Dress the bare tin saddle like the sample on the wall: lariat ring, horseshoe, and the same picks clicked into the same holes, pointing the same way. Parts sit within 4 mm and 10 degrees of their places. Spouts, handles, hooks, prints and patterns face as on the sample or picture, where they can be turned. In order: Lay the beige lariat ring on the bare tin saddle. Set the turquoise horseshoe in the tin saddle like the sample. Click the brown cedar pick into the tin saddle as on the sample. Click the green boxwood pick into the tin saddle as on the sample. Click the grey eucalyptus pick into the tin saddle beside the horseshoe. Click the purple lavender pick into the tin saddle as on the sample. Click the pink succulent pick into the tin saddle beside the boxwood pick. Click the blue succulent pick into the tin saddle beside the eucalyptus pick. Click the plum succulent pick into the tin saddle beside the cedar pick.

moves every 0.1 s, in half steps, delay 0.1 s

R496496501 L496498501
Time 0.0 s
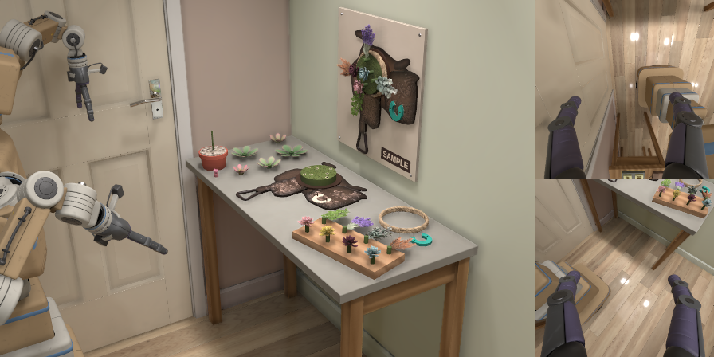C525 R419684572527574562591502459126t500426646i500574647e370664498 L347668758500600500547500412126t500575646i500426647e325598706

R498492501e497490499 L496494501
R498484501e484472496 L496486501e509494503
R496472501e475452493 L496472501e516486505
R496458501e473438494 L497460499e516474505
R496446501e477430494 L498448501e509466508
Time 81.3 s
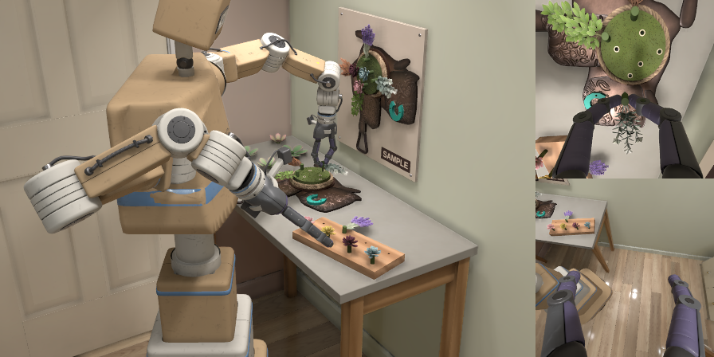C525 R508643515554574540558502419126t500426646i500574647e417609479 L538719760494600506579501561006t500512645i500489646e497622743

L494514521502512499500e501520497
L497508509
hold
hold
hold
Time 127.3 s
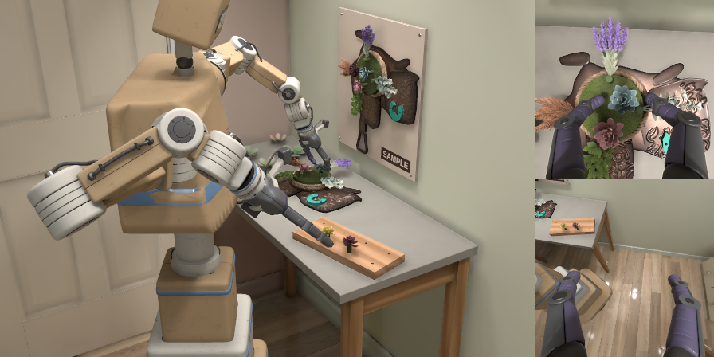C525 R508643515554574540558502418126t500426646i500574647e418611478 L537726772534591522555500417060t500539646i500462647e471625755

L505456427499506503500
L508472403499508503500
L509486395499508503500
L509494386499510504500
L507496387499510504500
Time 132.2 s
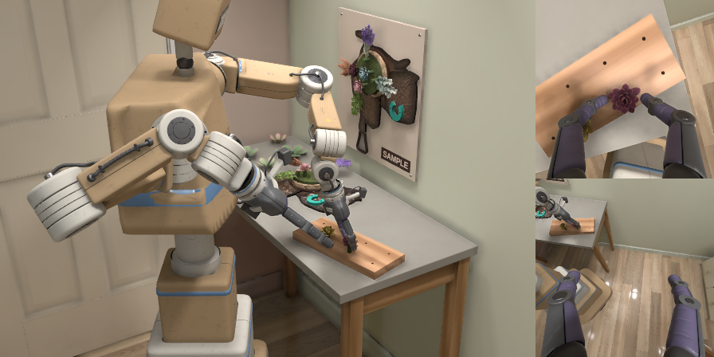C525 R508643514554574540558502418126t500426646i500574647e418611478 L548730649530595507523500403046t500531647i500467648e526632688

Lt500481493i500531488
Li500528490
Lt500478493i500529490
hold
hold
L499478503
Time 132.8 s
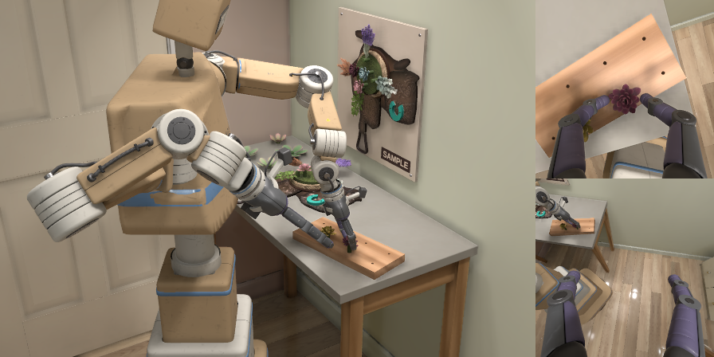C525 R508643514554574540558502419126t500426646i500574647e418611478 L548730649530595507523500403044t500531646i500470646e526633688

L499456503
L498434507
L496424516500496500500e505434509
L492420542499488503500e501422531
L488426571499478503500e491424553
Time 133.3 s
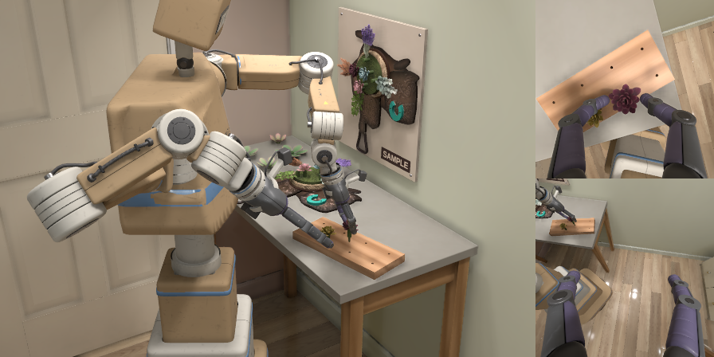C525 R508643514554574540558502419126t500426646i500574647e418611478 L547716651530595507525499403044t500531646i500470646e527624690

L485450595497472505500e484442570
L484472610497468505500e477462580
L483492614498466507500
L483496614497466505500
L482498617499466504500
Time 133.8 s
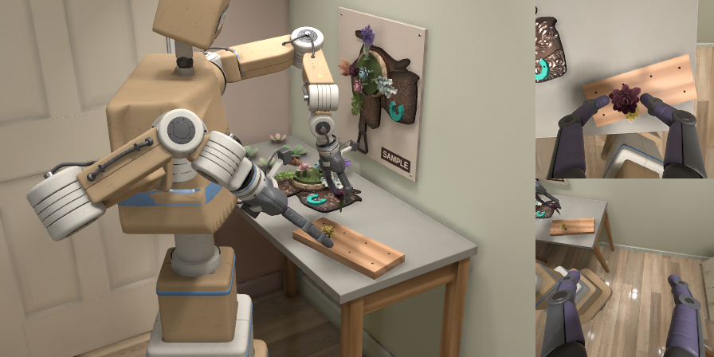C525 R508643514554574540558502419126t500426646i500574647e418611479 L544707677524596512549498413044t500531646i500470646e522611710

L482498617499466503500
L482498617499464503500
L483498616501464502500
L485498614501466504500
L483498616503466503500
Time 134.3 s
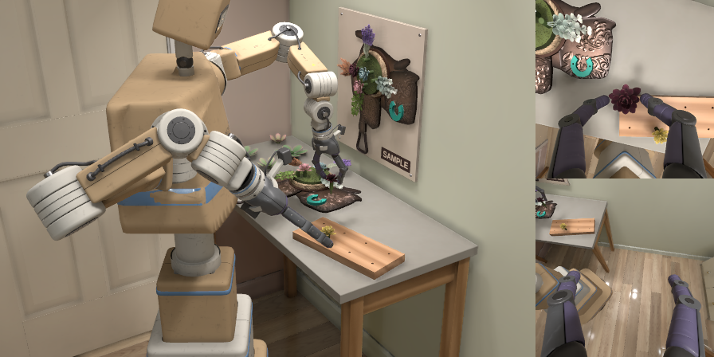C525 R508643514554574540558502419126t500426646i500574647e418611479 L540707707517597517574499433044t500531646i500470646e508612733

L482498612503466501500
L482498612502466499500
L482498612504466499500
L483498616504466501500
L483498614504466501500
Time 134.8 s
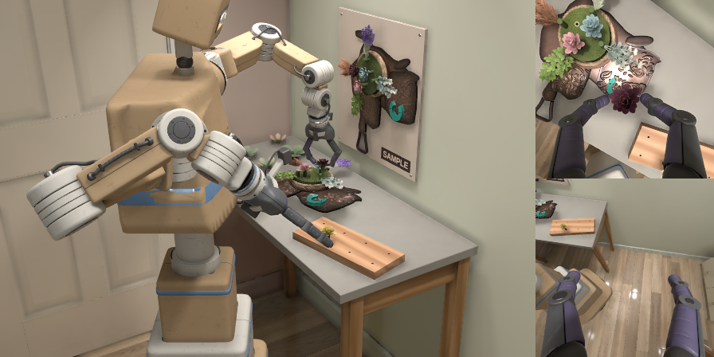C525 R508643514554574540558502419126t500426646i500574647e418611478 L536708737509597522591501459044t500531646i500470646e492614746

L482496612504466499500
L482496612506466498500
L484498610508468498500e487498504
L485506609508468498500e497506503
L488512602508468498500e504516501
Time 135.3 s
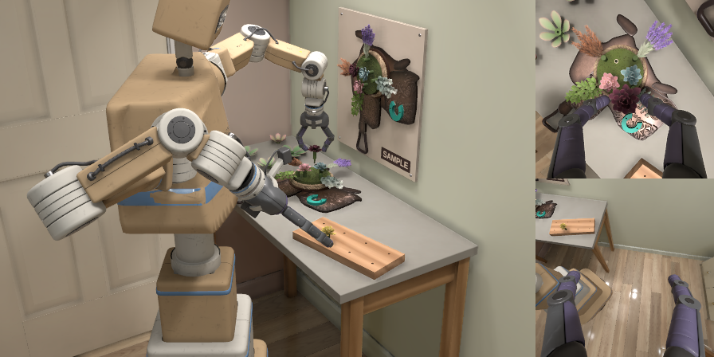C525 R508643515554574540558502419126t500426646i500574647e418611478 L532708767502596527599501488044t500531646i500470646e484616751

L488526583506474498500e513522496
L491534559506482498500e518526490
L495532533
L498526513
L499514503501500497500
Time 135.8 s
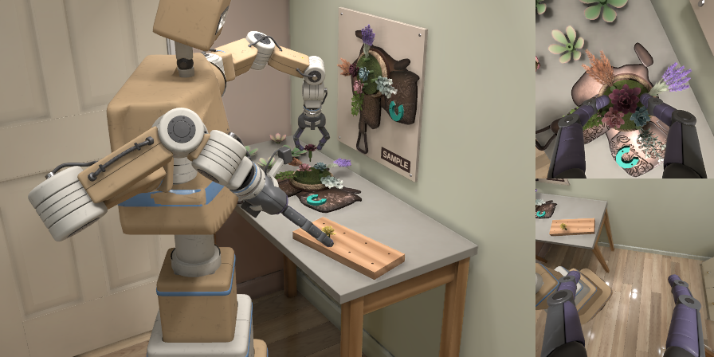C525 R508643515554574540558502419126t500426646i500574647e419612478 L529716783498595530600501505044t500531646i500470646e486621750

hold
hold
hold
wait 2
L501496496
hold
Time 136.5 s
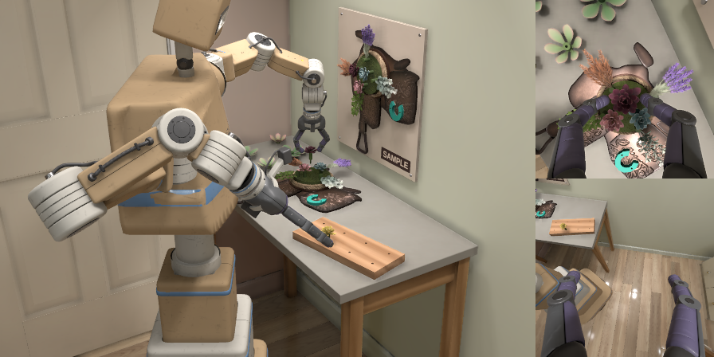C525 R508643515554574540558502418126t500426646i500574647e419612478 L529717784499595531600500505044t500531646i500470646e486622750

L499496496
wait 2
L497498499t500478493i500531490
L497502499
L497506499t500477493i500532489
L498510501500498500500
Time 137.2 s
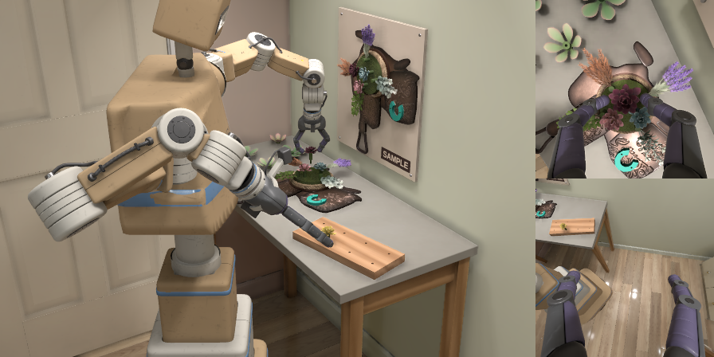C525 R508643515554574540558502418126t500426646i500574647e419612478 L530717783499595531600500505044t500531646i500470646e486622750

L498510501
L497508499
L497508499
L497508499
L497508499
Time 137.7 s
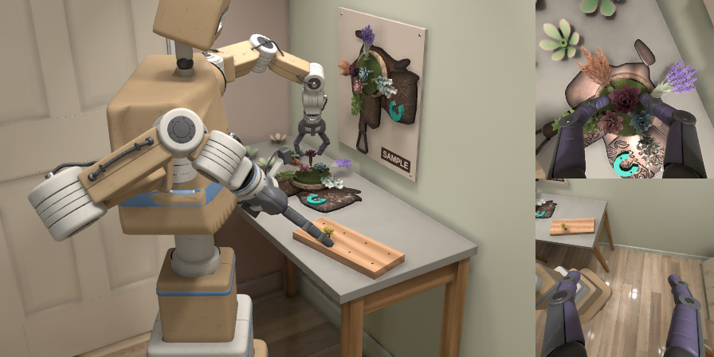C525 R508643515554574540558502419126t500426646i500574647e419612478 L530720783498595531600500506044t500530646i500470646e488624749

L497508499
L498510501
L498510501
L497508499
L497508499
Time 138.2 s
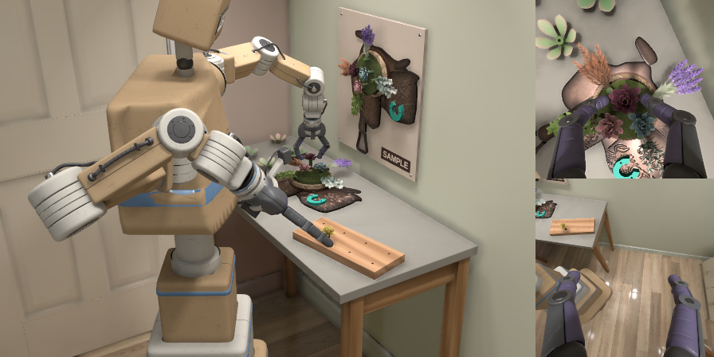C525 R508643515554574540558502418126t500426646i500574647e419612478 L529724783498595531600500506044t500530646i500470646e489625748

L497508499
L498508501
L498508501
L499510498
L499510498500500500500
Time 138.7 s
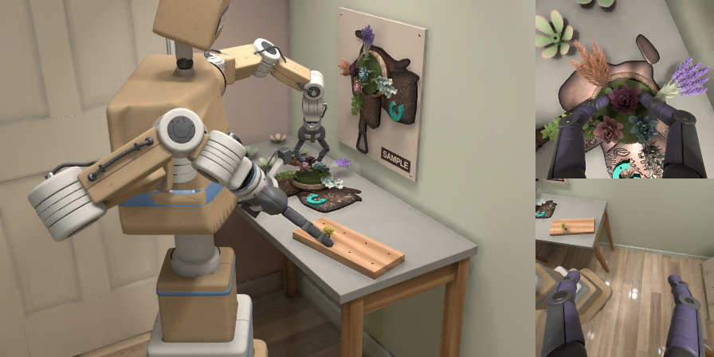C525 R508643515554574540558502419126t500426646i500574647e419612478 L529727783498595531600500506044t500530646i500470646e490627748

L497508499
L497512499
L498516501
L498498501
L498498501
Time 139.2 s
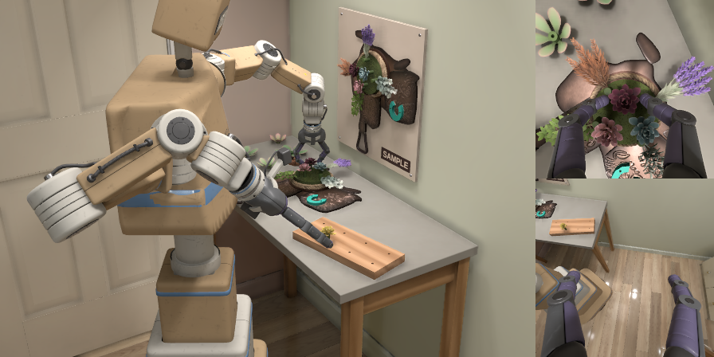C525 R508643514554574540558502419126t500426646i500574647e419612478 L529728783498595531600500506044t500530645i500469646e491628747

hold
hold
hold
hold
L496496501
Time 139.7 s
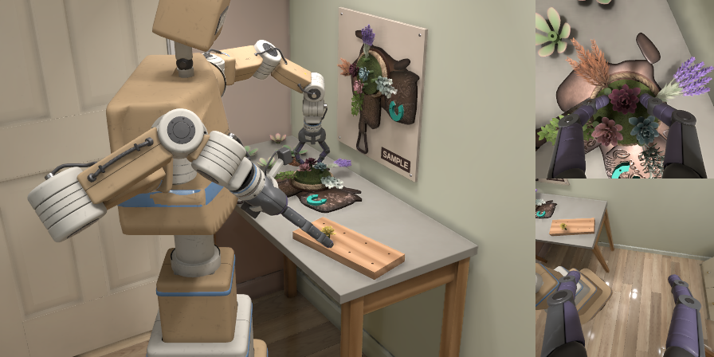C525 R508643514554574540558502419126t500426646i500574647e419612478 L530728783498595531600500506044t500530645i500469646e490628747

L496494501
L496494501
hold
L497494499
hold
Lt500483495i500526492
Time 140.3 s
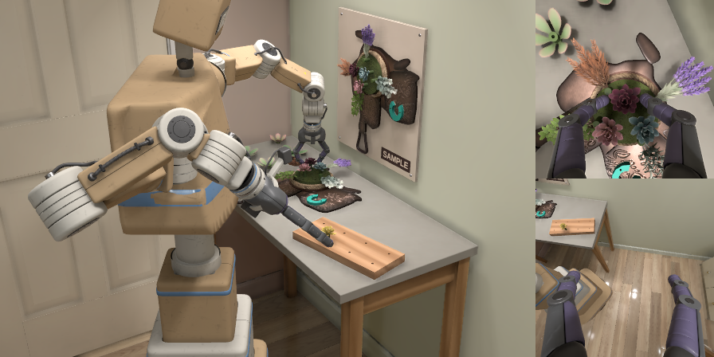C525 R508643515554574540558502419126t500426646i500574647e418612478 L529727783498595531600500506045t500531646i500469647e490627747

Lt500494499i500509499
Lt500501500i500499500
Lt500503500i500497500
Lt500505500i500495500
Lt500507500i500494500
Lt500505500
Li500497500
L499494498i500499500
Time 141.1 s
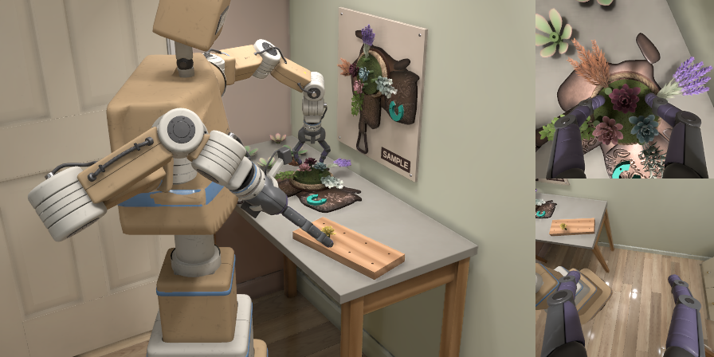C525 R508643515554574540558502418126t500426646i500574647e418612478 L529727783498595531600500506059t500538646i500462647e490627747

L497480499
L497464499
L493442492505500496500
L486428481510502493500
L474428470515502487500
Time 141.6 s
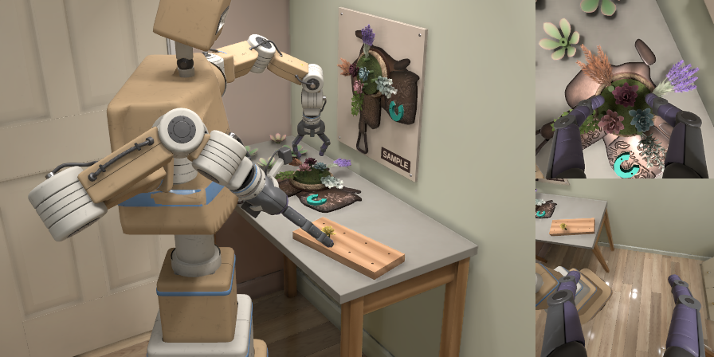C525 R508643515554574540558502419126t500426646i500574647e418612478 L529719782500594533600498506060t500539646i500462647e486624750

L467434462518502484500
L470448463518502484500
L478464469517502486500
L485476478512502492500
L490484486507502496500
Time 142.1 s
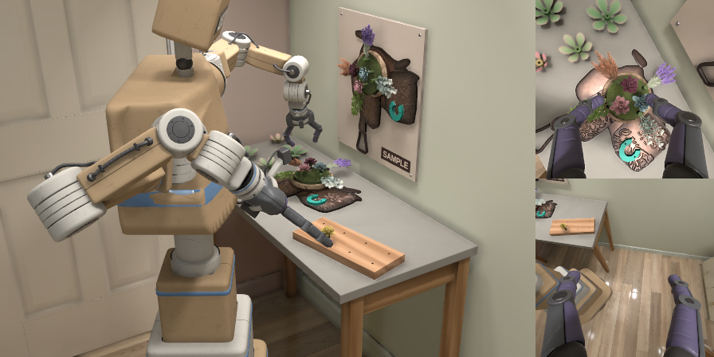C525 R508643515554574540558502418126t500426646i500574647e419612478 L523705774513588546599484502060t500539646i500462647e469621756

L494492494503500497500
hold
hold
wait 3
L496498501
hold
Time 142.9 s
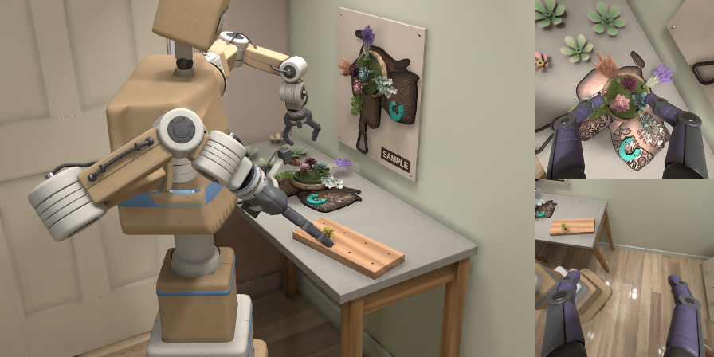C525 R508643515554574540558502419126t500426646i500574647e419612478 L522704773514586548598483502060t500539646i500462647e467621756

hold
L497498499
hold
hold
hold
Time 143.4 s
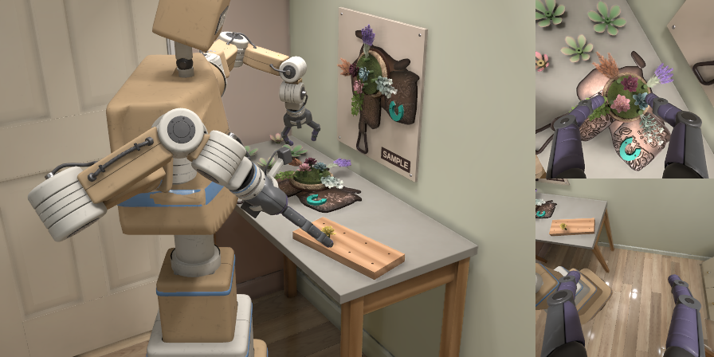C525 R508643515554574540558502418126t500426646i500574647e419612478 L522704773514586548598483502060t500539646i500462647e467621756

hold
hold
hold
hold
hold
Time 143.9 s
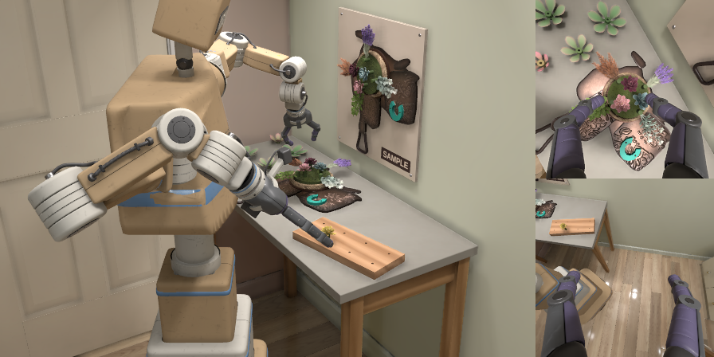C525 R508643515554574540558502418126t500426646i500574647e419612478 L522704773514587548598483502060t500539646i500462647e467621756

done
